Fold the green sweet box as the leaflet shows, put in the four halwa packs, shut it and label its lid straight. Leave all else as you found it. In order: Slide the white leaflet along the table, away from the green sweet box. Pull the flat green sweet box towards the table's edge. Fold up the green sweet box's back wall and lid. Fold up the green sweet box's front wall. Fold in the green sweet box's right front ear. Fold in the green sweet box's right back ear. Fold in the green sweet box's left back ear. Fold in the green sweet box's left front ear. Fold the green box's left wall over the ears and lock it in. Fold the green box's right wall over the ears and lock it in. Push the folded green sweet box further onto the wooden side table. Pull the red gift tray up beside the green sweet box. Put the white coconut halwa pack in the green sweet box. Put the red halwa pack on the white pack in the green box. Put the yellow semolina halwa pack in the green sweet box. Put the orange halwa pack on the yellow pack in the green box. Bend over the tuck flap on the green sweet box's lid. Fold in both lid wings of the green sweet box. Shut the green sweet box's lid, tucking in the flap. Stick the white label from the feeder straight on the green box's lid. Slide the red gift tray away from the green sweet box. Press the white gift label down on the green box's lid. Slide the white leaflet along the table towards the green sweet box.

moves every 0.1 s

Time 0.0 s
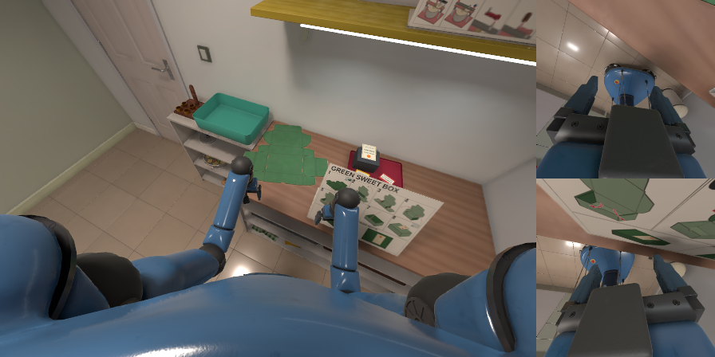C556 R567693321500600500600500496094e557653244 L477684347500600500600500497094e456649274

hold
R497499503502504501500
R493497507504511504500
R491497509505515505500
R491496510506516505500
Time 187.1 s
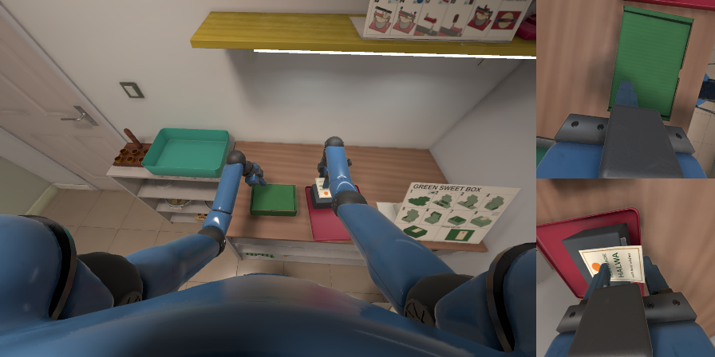C556 R572697376502598480493520598059e563625310 L495690368546589506499507400000e455645286

R500491496
R500490495
R500491494
R500495496
hold
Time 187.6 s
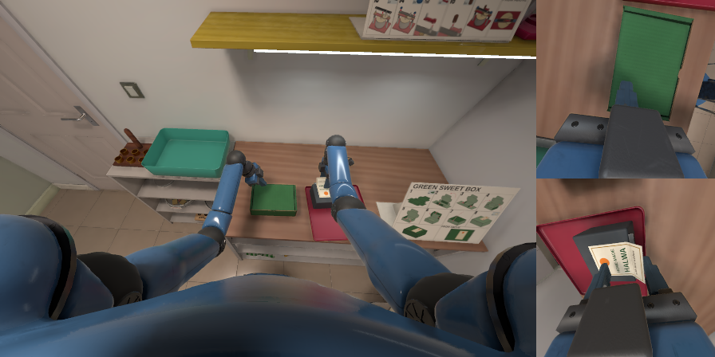C556 R572693374502598480493520598059e563628307 L495689368546589506499507400000e455645286

hold
R500500500500500500477
hold
hold
hold
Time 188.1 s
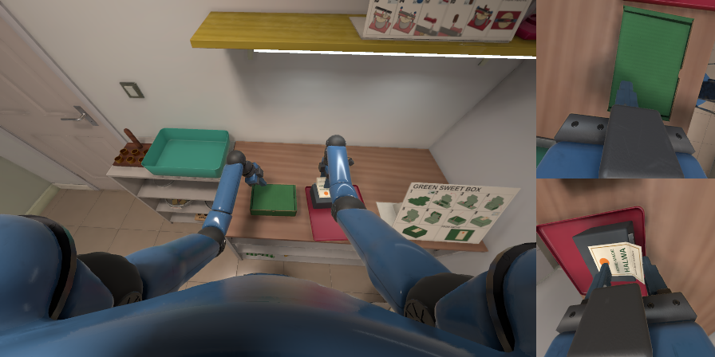C556 R572693374502598480493520598049e563628307 L495689368546589506499507400000e455645286

hold
hold
hold
hold
R500499502500500500494
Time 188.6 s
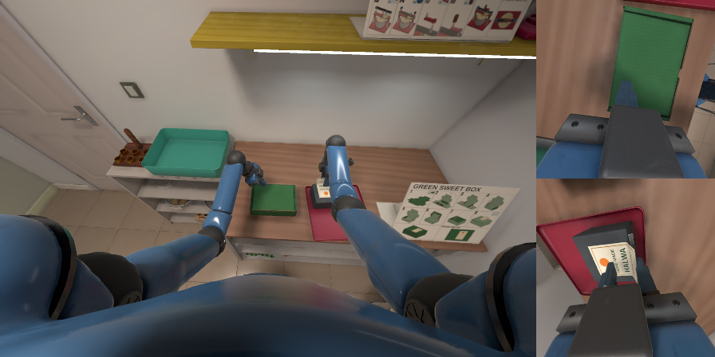C556 R572693374502598480493520598036e563628307 L495690368546589506499507400000e455645286

R500499503
R499499504
R499500504
R500500502
R500500500500500500494
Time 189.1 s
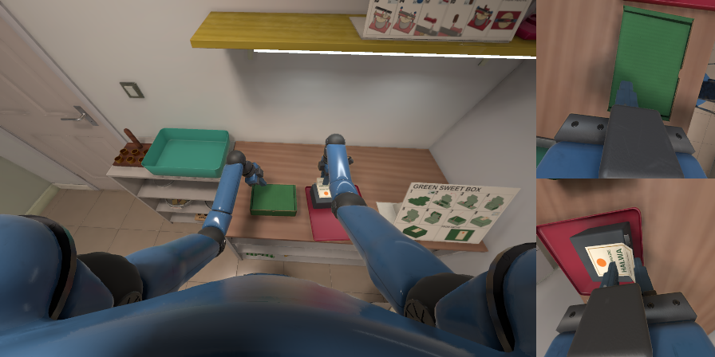C556 R572693376502598480493520598025e563626309 L495690368546589506499507400000e455645286

hold
R500499500500500500494
hold
R500500500500500500494
hold
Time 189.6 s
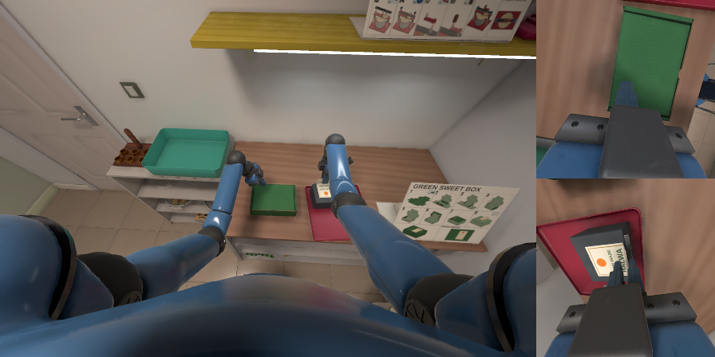C556 R572693376502598480493520598012e563626309 L495689368546589506499507400000e455645286

R500500499500500500496
hold
R500499500500500500497
R500499500
hold
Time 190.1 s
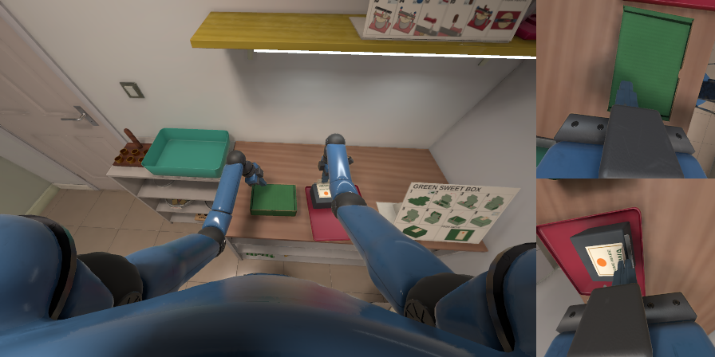C556 R572693376502598480493520598000e563626309 L495689368546589506499507400000e455645286

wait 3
R501499499
hold
hold
R500500499
hold
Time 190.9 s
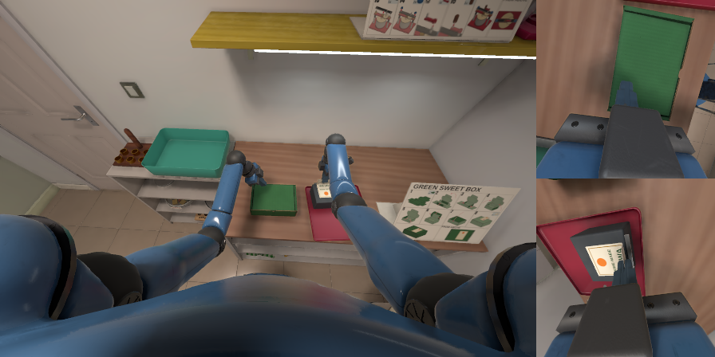C556 R572693376502598480493520598000e563626309 L495690368546589506499507400000e455645286

R500494497501500500500
R501484494503500498500
R501477492505500497500
R500475491507500497500
R500475491510500495500
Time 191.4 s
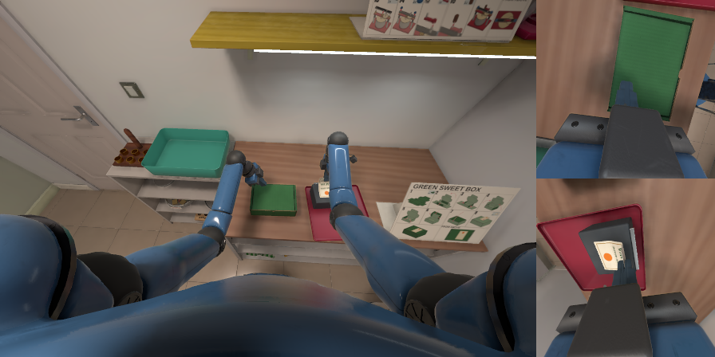C556 R572684373505599488494513599000e562633301 L495690368546589506499507400000e455645286

R500476492514500493500
R500477493516500492500
R501476492516500492500
R499480493514503495500
R494490495509509501500
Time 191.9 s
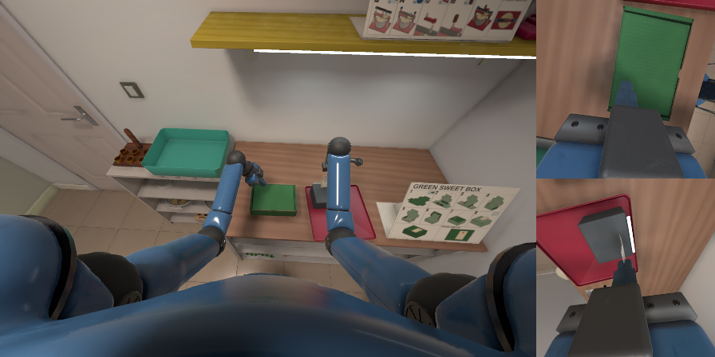C556 R573672369518597516496485599000e559643285 L495689368546589506499507400000e455645286

R491498497505514505500
R491501498504516507500
R490502498504517508500
R490501497503517508500
R490500497503516508500
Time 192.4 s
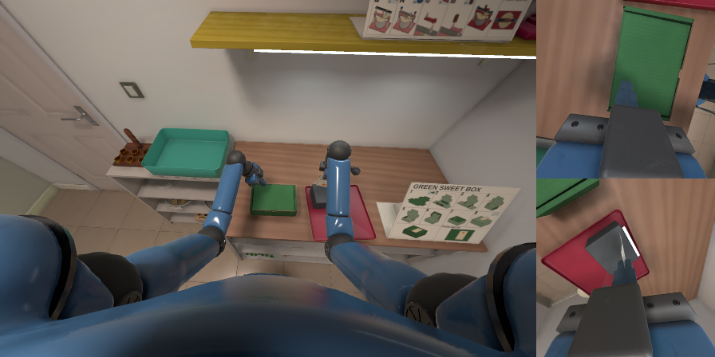C556 R567672367510598519527479594000e558645282 L495690368546589506499507400000e455645286

R491500497504516508500
R491501497504516509500
R491501497504516509500
R491501498504516508500
R490501498503516508500
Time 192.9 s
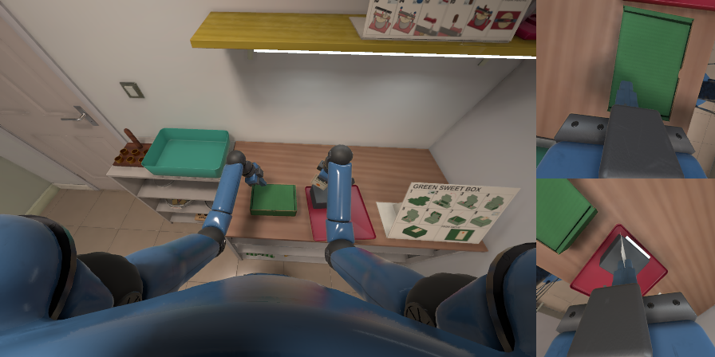C556 R562672366501597524558479579000e558647278 L495689368546589506499507400000e455645286

R490501497503516508500
R490500498504517508500
R491500498504517508500
R491501497503516508500
R490500498504516508500
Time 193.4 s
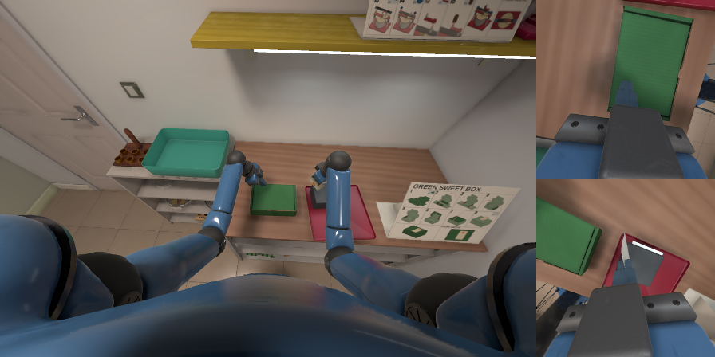C556 R557673365495595531583486555000e558649273 L495689368546589506499507400000e455645286

R489501498504515509500
R488501498503515510500
R487501497503515510500
R487501497504515510500
R488501498504516510500
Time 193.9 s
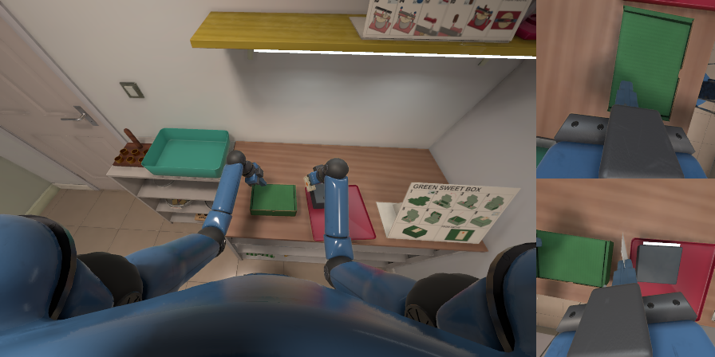C556 R550673363488591539596501527000e557651266 L495690368546589506499507400000e455645286

R488501498503516510500
R488501498503515510500
R488501497503515509500
R488501497503515509500
R488501498504515510500
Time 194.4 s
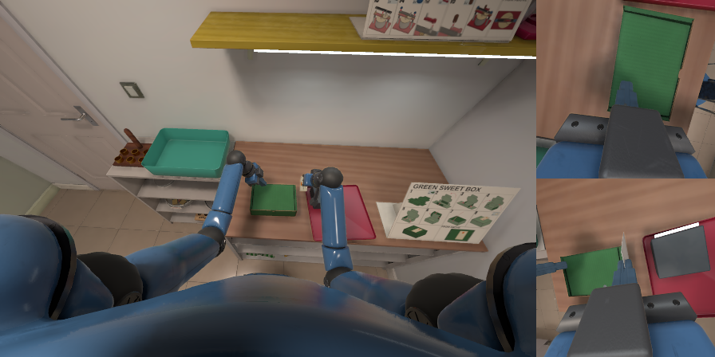C556 R543674362485586548598518498000e556652259 L495690368546589506499507400000e455645286

R489501498504516510500
R489501498503516510500
R489500498503515510500
R488500498504515510500
R487501497504515510500
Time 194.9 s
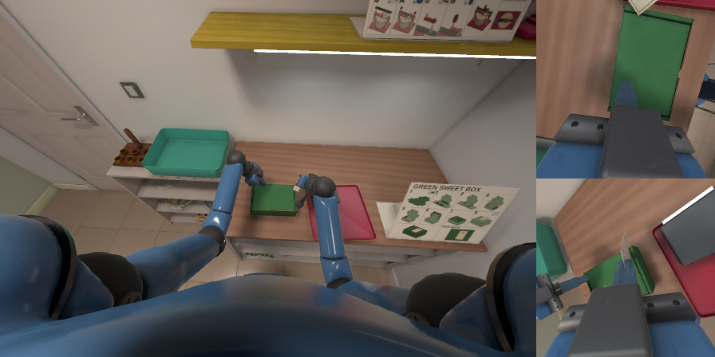C556 R537675361485580558588537471000e556653252 L495689368546589506499507400000e455645286

R487502497503515510500
R486502497503515511500
R485502497504515511500
R485502496504514511500
R485502496503514511500
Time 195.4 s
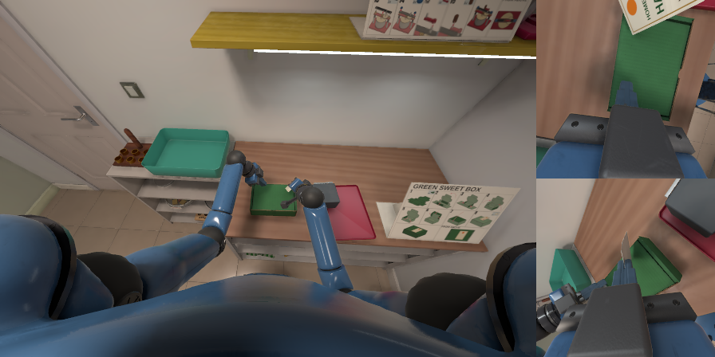C556 R529676359487573567567556451000e557653245 L495689368546589506499507400000e455645286

R486502497503515511500
R486503497503515511500
R485502496504514511500
R485502496504514511500
R486502496503515512500
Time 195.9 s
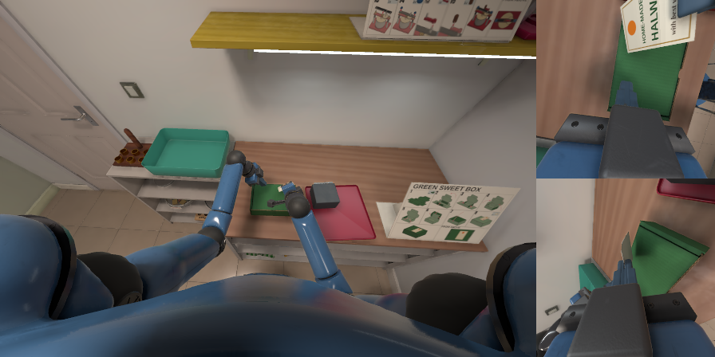C556 R521677357492567574538570440000e558653242 L495689368546589506499507400000e455645286

R486502497503515512500
R486503497504515511500
R486502496504514511500
R486502496503514511500
R490501497502511508500
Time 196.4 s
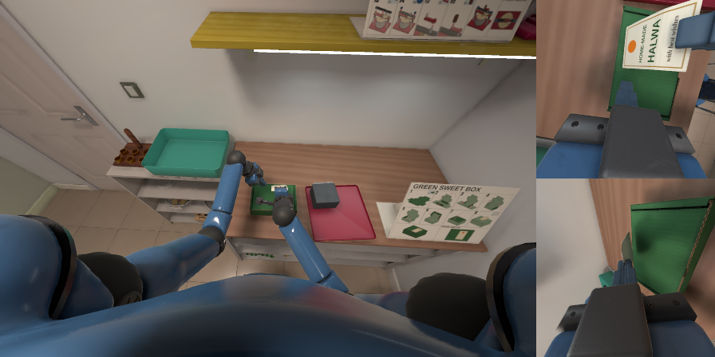C556 R513679355500562579505579438000e558653243 L495689368546589506499507400000e455645286

R495500499501505504500
R499500500
hold
hold
R502507499 L507502499
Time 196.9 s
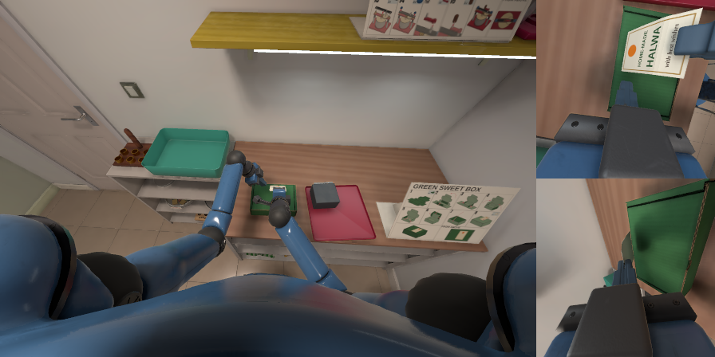C556 R512679355502561579499579439000e557653244 L495689368546589506499507400000e455645286

R504514499500499501500 L514505499
R503515495501499501500 L516506500
R501514491 L516505500
R500513489502500500500 L516505499
R499513490 L516506499
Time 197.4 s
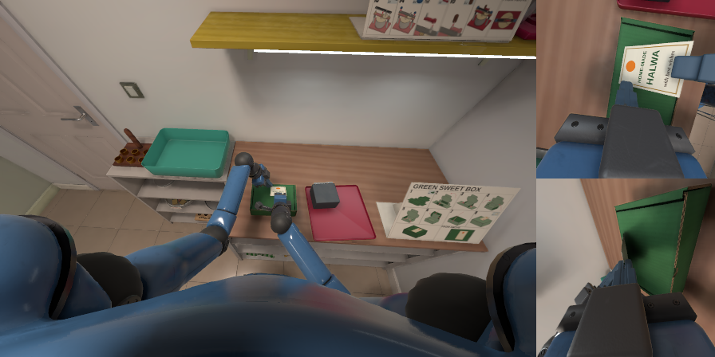C556 R513687352501560580499580440000e560653240 L503693368546589506499507400000e458644287

R499514492503499500500 L515506499
R499515493503499500500 L516506499
R500516494502500500500 L516505500
R500515496502500500500 L515505500
R500509498 L509506500
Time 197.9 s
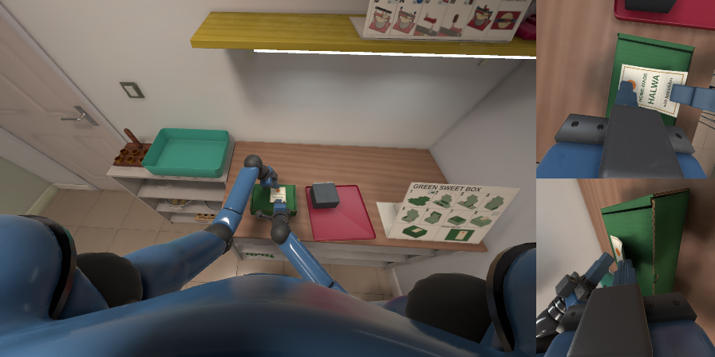C556 R513695348500556583499583444000e562653237 L512696368546589506499507400000e462643288

L502508500
L499509500
L499508499
R500500500 L500504500
hold
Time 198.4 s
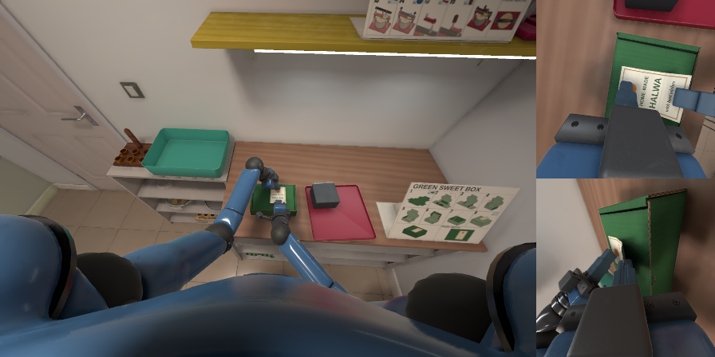C556 R513696348500556583499583444000e563653238 L513699368546589506499508400000e462643289

hold
R500500500500500500513
hold
hold
hold
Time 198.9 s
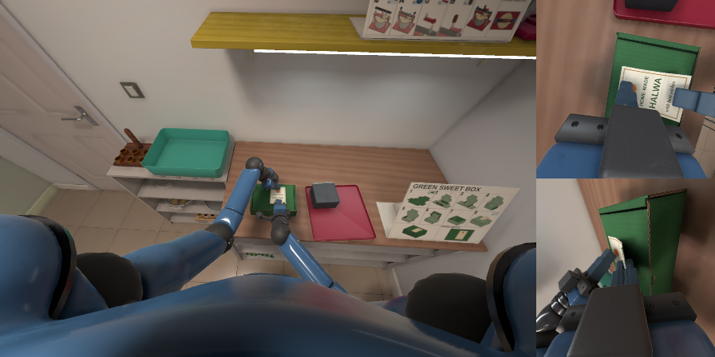C556 R513696348500555583499583445011e563653238 L513699369546589506499508400000e462643289

hold
hold
R500499499
R500493492
R500487486498501500500
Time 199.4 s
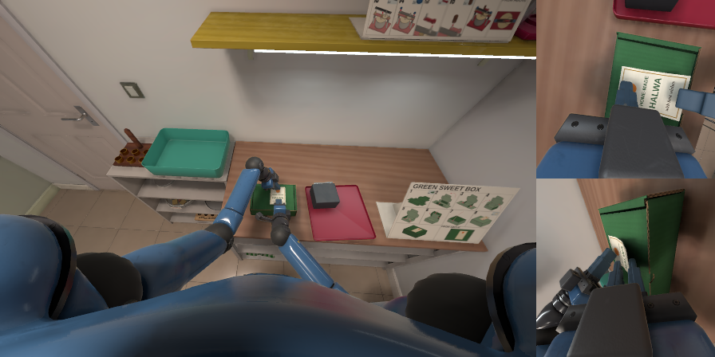C556 R513694346500555583499583445013e564653236 L513699368546589506499508400000e462643289

R500490497491502500500
R500496513486502499500
R500502527489501499500
R500506532493500500500
R501506525
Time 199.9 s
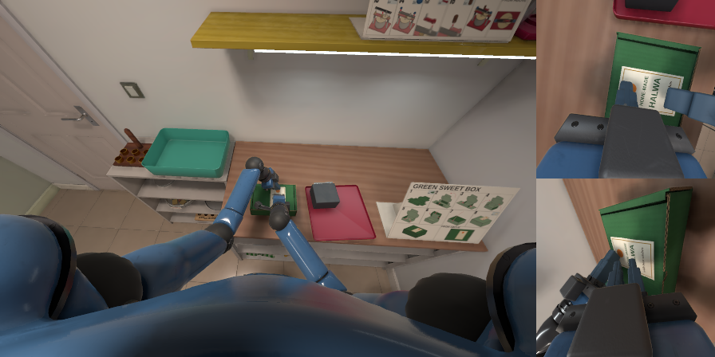C556 R513693354502569573499573431013e557653245 L513699368546589506499508400000e462643289

R501506515
R501509507
R501512503
R500510501
R500507500
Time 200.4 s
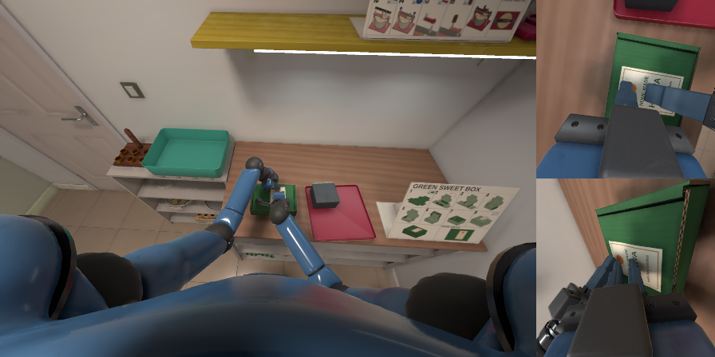C556 R513698358502569572499572431013e555653248 L513699369546589506499508400000e462643289

R500505497
R500503495
R500503491
R500504487
R500504485
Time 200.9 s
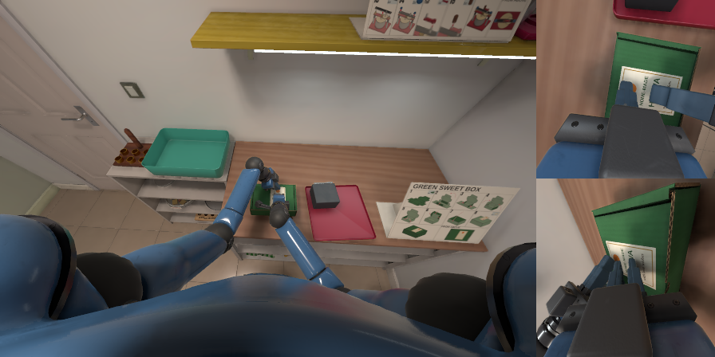C556 R513698355502568573498573432012e556653246 L513699368546589506499507400000e462643289

R500504484
R500504483
R500504484
R500504489
hold
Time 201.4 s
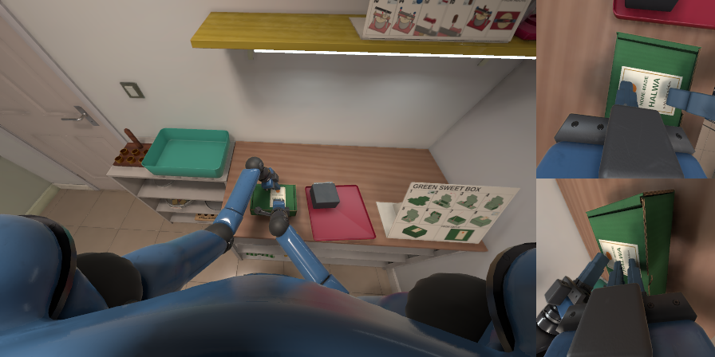C556 R513698348502568573498573432012e559653242 L513699369546589506499508400000e462643289

hold
hold
R501490497498500500512 L500490500500500500540
R505479495497500500500 L497478499500500500540
R520483486493501500500 L485477499500500500540
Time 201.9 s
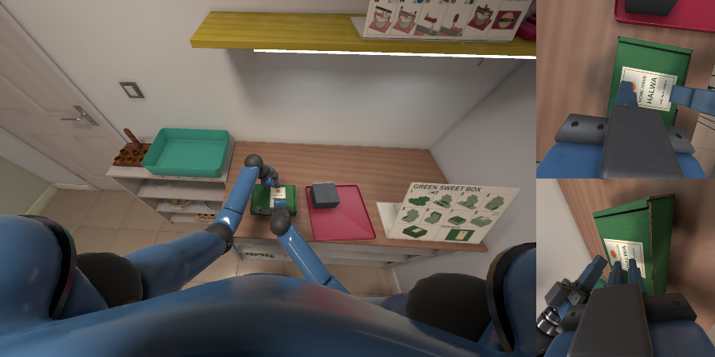C556 R515693346502570571498571430013e560653240 L511693368546589506499507400005e461643288

R537497475488503499500 L471483497500500500540
R543506471485502499500 L464486496500500500533
R543511470484500500500 L463487497
R542514470485499500500 L464487498
R541516470485499500500 L464488498
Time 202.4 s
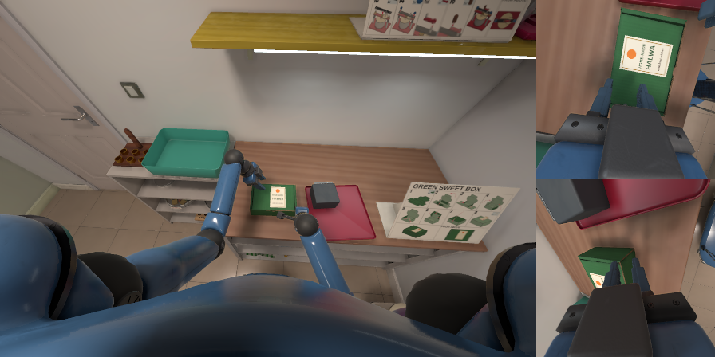C556 R538698330503587549498549413024e563652228 L492685366546589506499508400045e455645285

R541517469484498500500 L464488498
R541516469483498500500 L464488498
R541516470483498500500 L464488497
R541517470483497500500 L464487497
R542517470483497500500 L464487498
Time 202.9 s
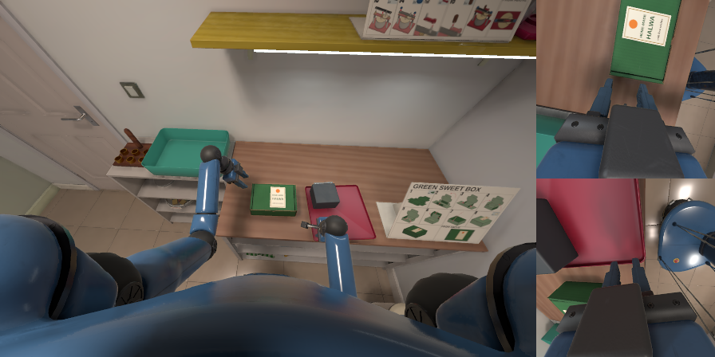C556 R561707314501598519503519402024e556651222 L472678364546589506499507400045e448646283

R539515473484498500500 L467489499
R524509483490499500500 L480494499
L494498500
hold
R501500500
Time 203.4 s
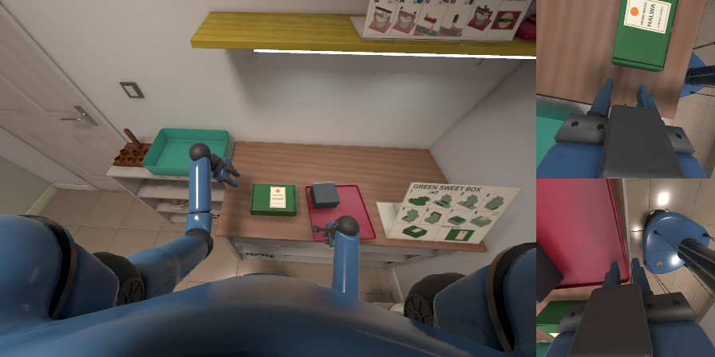C556 R569710308500600508504508400024e553651225 L464676364546589506499507400045e445646284

hold
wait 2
L499500500
hold
L500499499
hold
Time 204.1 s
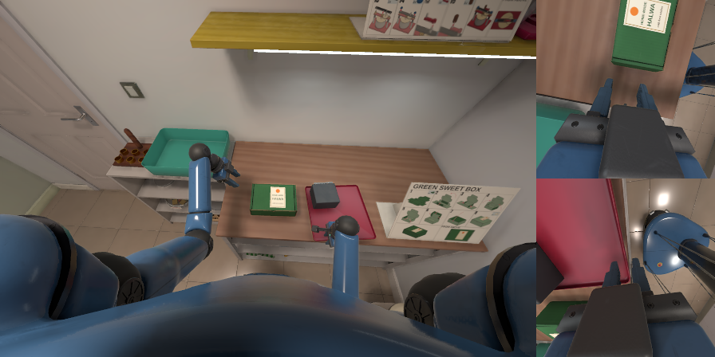C556 R570710308500600508504508400024e553651225 L464676364546589506499507400045e445646284

hold
R500507500 L500500500
R500513501
R500515501
R500514500
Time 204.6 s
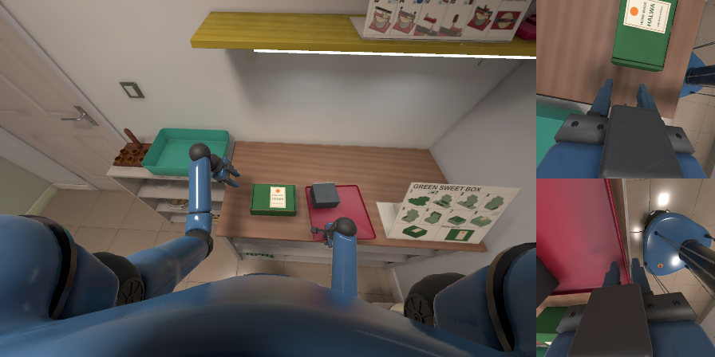C556 R570716308500600507504507400024e553651226 L464676364546589506499507400045e445646284

R500509500
hold
hold
hold
R500500499500500500493
hold
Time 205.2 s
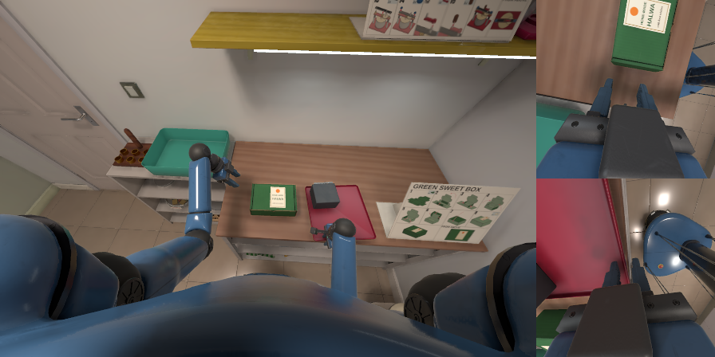C556 R570717308500600508504508400023e553651226 L464676364546589506499507400045e445646284

hold
R500500500500500500493
hold
R500499500500500500496
hold
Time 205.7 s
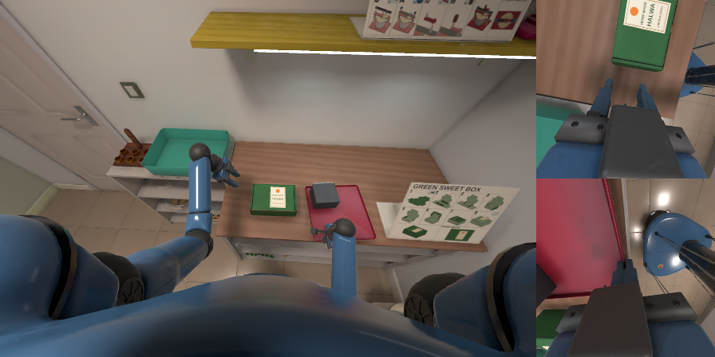C556 R570717308500600507504507400004e553651226 L464676364546589506499507400045e445646284

R500499500500500500497
hold
hold
R500499500501500500504
hold
hold
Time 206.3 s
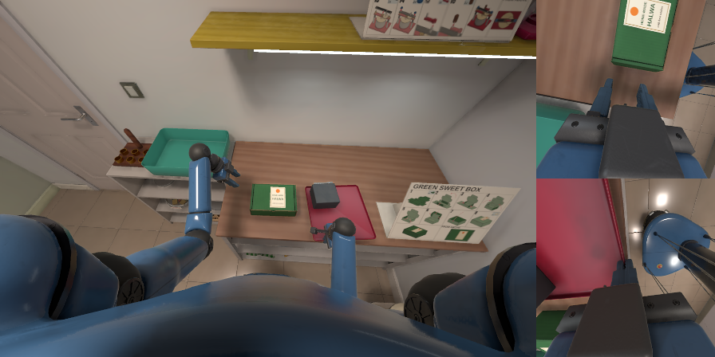C556 R570717308500600506505506400003e553651226 L464676364546589506499507400045e445646284

hold
hold
R504499518
R509499536
R513499548
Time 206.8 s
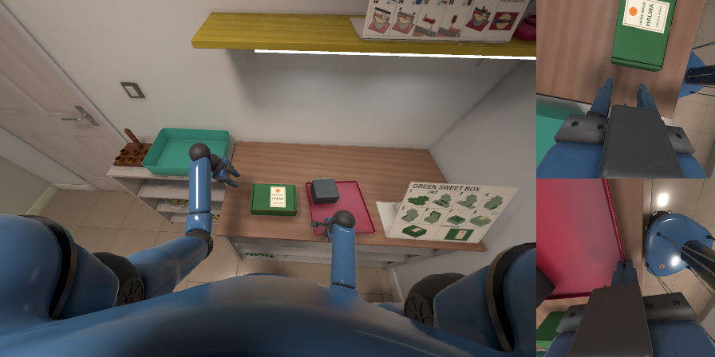C556 R572717318500600506505506400003e555653235 L464676364546589506499508400045e446646285

R513499547
R512499547
R512499545
R512499544
R512498544
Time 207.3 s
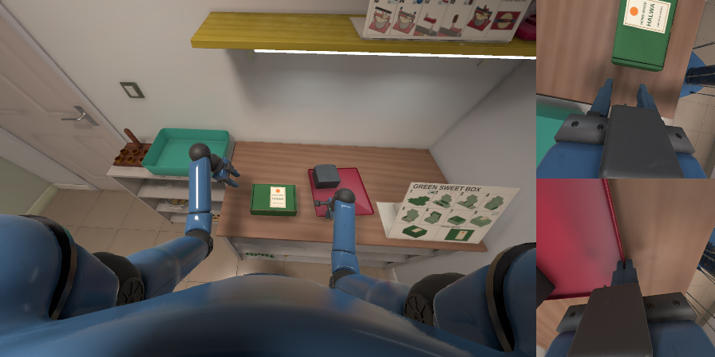C556 R578717341500600506505506400003e560652258 L464676364546589506499507400045e446646284

R512498544
R512498544
R512498540
R513498534
R521498529
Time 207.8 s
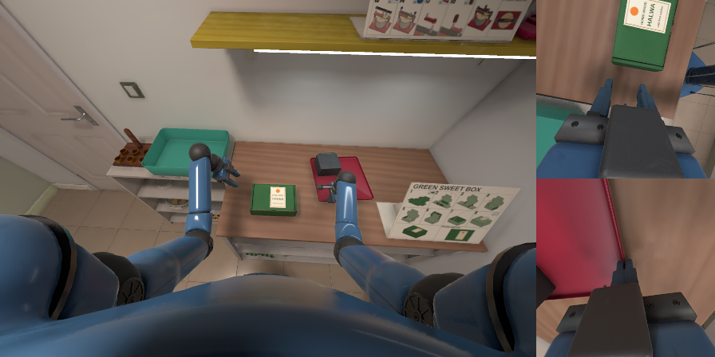C556 R584717362500600506506506400003e565646280 L464676364546589506499507400045e446646284

R530498527
R535497525
R533497523
R527497520
R520497514
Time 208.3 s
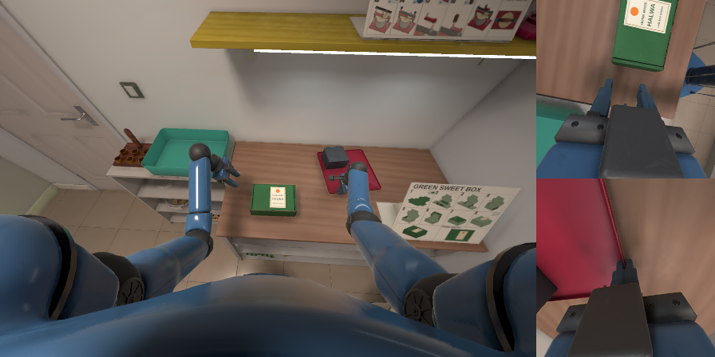C556 R600717374500600506507506400004e574634297 L464676364546589506499507400045e445646283

R510497507
R503497502
hold
hold
R501497500501502499531
hold
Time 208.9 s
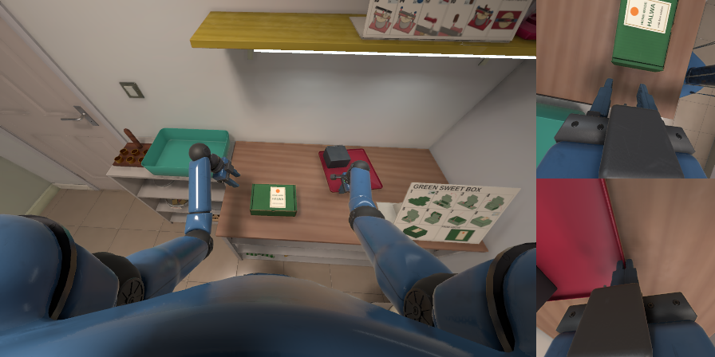C556 R601717375500600506507506400006e576631300 L464676364546589506499507400045e445646283

hold
R500500498501502500500
hold
hold
hold
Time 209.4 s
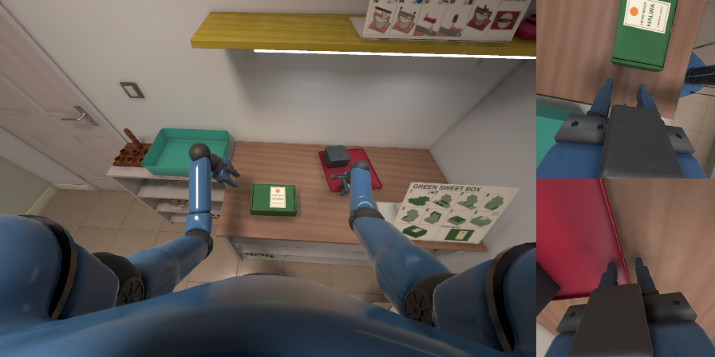C556 R602717375500600508505508400035e576632300 L464676364546589506499507400045e445646284

hold
hold
hold
R500485499500500499500 L521509498499500500485
R502471498499500497500 L543518497
R507474494498498491500 L550521497498500500500
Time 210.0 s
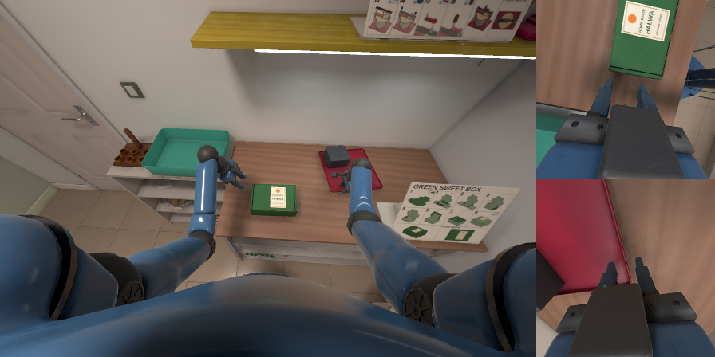C556 R602710375502600507505507400035e575634297 L474680363546589505499506400045e449646283

R512483491497497485500 L549520497498500500500
R513486490497497483500 L549520497498500500500
R513485490496497483500 L549520497498500499500
R513486490496496482500 L549520497
R514485491497496482500 L545520497499501500500
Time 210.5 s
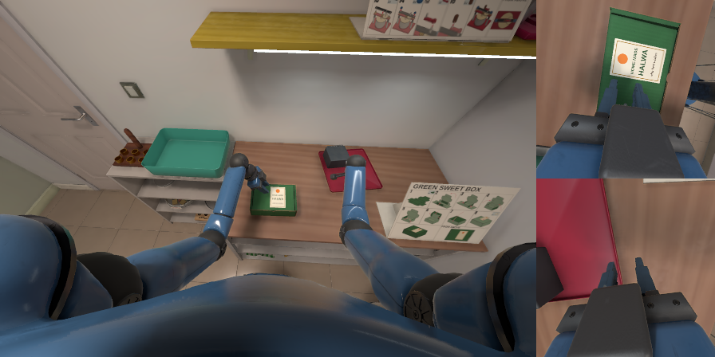C556 R609702370533594503512499401035e569639291 L501692362546589501499502400030e457646284

R513485490496497482500 L528518498
R513485490496497482500 L509515500
R512485490497496482500 L500515500
R512484491497496482500 L498514500
R512483491496497482500 L498510499
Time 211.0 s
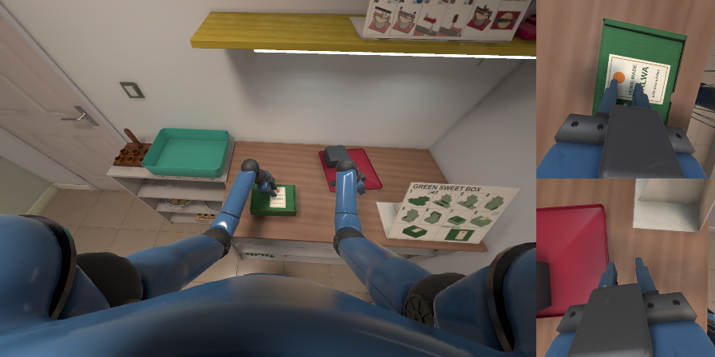C556 R617693365562578502517488402035e565643286 L509699363546589501498502400030e460645286

R512484492496497483500
R513485493496497483500
R512485494496496482500
R511485493497496482500
R511484493497497482500 L498507499
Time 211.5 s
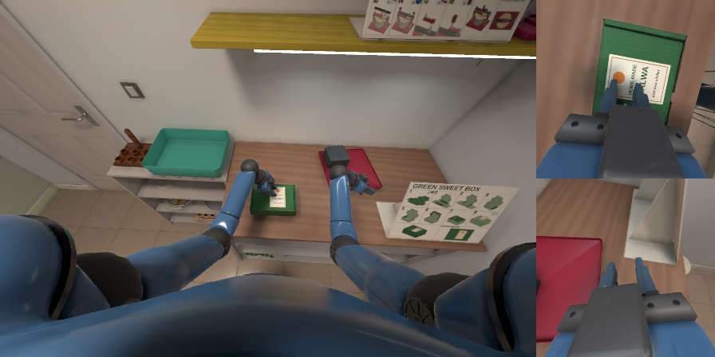C556 R623684360585553503518476404035e562646280 L508699363547588501498503400030e459645286

R511483493496497482500 L499494499
R511483493496496482500 L495479499
R510483492497496483500 L479472502500500500500
R510482490497497483500 L460476502501499500500
R509482490497497482500 L451479501502499500500
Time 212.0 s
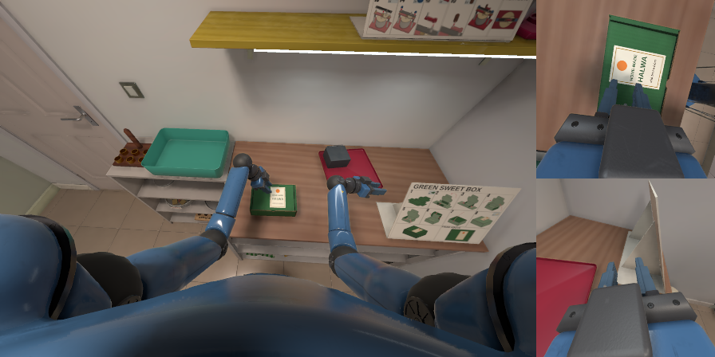C556 R630675355597523506514465407035e561648273 L499690362546589502499502400030e456646283

R509482491497496482500 L450480501502500500500
R509483491497496482500 L450480503502500500500
R509483492497497482500 L450481504502500500500
R509484492496497483500 L451481503
R508483492496497483500 L455482503501500501500
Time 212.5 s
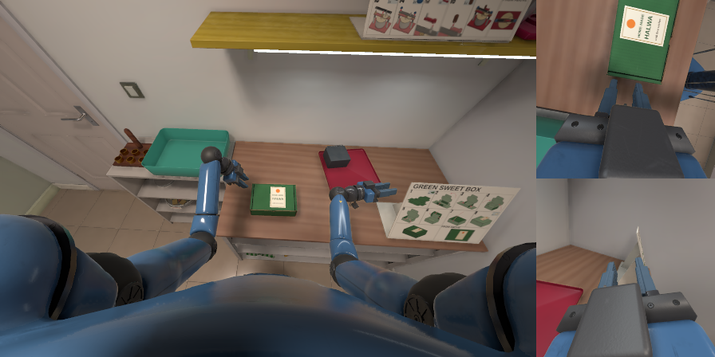C556 R635665350599489512507456410035e561650267 L471679363546589505499506400030e448646283

R507482492497496482500 L472488502
R508483491497496482500 L491496500501500500500
R508483491497497482500
R507484493497497484500 L501500500
R504491496498498490500
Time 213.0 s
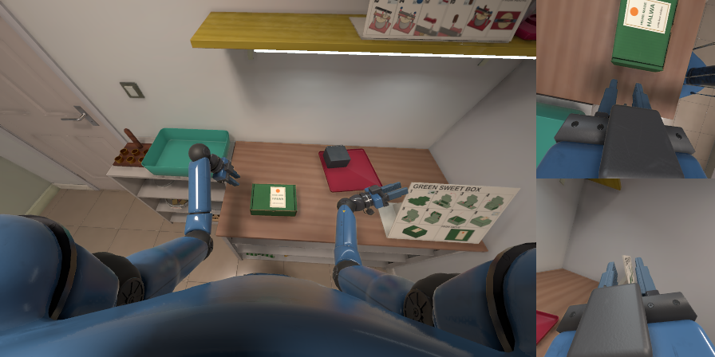C556 R639656346589459520497450413035e563651264 L464676364546589507499508400030e445646284

hold
hold
hold
hold
R513502500500500500491
